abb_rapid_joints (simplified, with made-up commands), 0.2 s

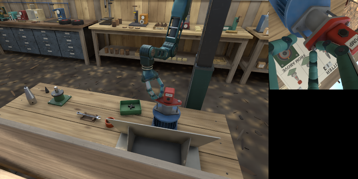R joints -71 11 100 4 -109 -67, 114 409 204, -53 45 -72, -55 47 70, 34, tips 0 -46 153, 13 8 153, -13 8 153. Torso joints 833. Base. Camera 3 1066 692, 29 -78 -56, -94 -34 -1
MoveAbsJ [-70.8,11.0,99.5,4.0,-109.0,-67.3], v10, fine, tool0;
g_MoveTo 34.2;
Set_thumb [0.0,-46.1,152.6];
Set_index [13.0,7.5,153.1];
Set_middle [-13.1,7.6,153.1];
Set_torso [833.1];
Set_base [0.0,0.0,0.0];

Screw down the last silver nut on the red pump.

MoveAbsJ [-71.1,10.8,101.9,3.9,-110.9,-64.4], v50, fine, tool0;
g_MoveTo 32.0;
Set_thumb [0.0,-45.3,152.1];
Set_index [11.5,7.2,153.2];
Set_middle [-11.4,7.2,152.5];
Set_base [0.1,0.0,0.0];
